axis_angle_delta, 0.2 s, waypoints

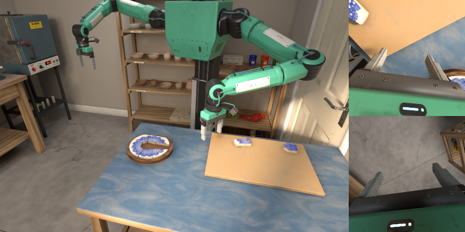R 421 -572 240, 0 0 -100, 0 100 0, 110. L 472 324 88, 0 0 -100, 95 -32 0, 86. Base. Camera 1214 635 611, -72 -50 -48, -56 83 -1

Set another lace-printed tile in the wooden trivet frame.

right position: 0.0 0.0 0.0; rotation: -0.89 -0.46 0.00 0.1
left position: -4.7 4.7 -0.3; rotation: -0.03 0.03 -1.00 12.0
base: 0.0 0.0 0.0
